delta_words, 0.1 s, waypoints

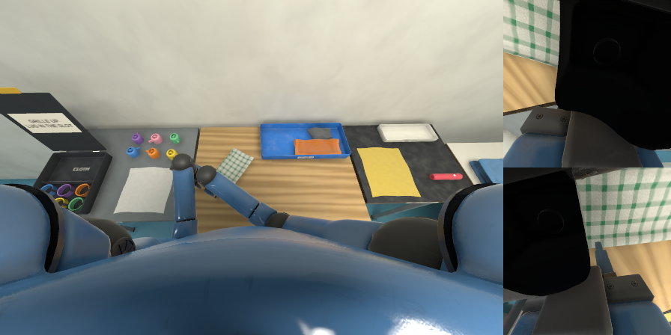R -153 790 271, 6 100 7, 45 -8 89, 31. L -260 794 317, 3 100 3, -46 4 -89, 31. Base. Head 0 63. Camera 1627, 0 89 45, 100 0 0

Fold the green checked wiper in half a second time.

R left 5 near 28 tipnear 1 cw 9 tipleft 2 L right 1 down 1 near 2 tipaway 1 cw 9 B500500500 E499499
